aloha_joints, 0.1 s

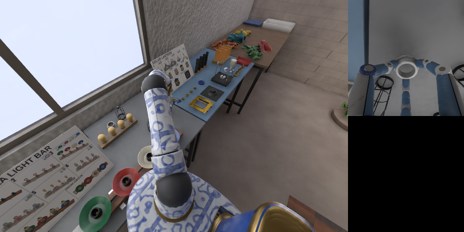R joints 36 59 -19 70 20 53 -134, 459 -428 864, 0 -2 -100, 25 97 -1, 45, tips 0 -28 145, 27 17 147, -27 15 146. Torso joints 580. Base. Camera -11 89 1601, 40 -51 -76, -78 -62 0
[0.634, 1.038, -0.325, 1.226, 0.342, 0.917, -2.330, 0.32, 0.000, -0.028, 0.145, 0.027, 0.017, 0.147, -0.027, 0.015, 0.146, 0.580, 0.000, 0.000, 0.000]

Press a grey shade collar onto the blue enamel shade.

[0.599, 0.888, -0.335, 1.450, 0.334, 0.848, -2.329, 0.21, 0.000, -0.008, 0.137, -0.001, -0.001, 0.132, 0.000, 0.000, 0.132, 0.580, 0.000, 0.000, 0.000]
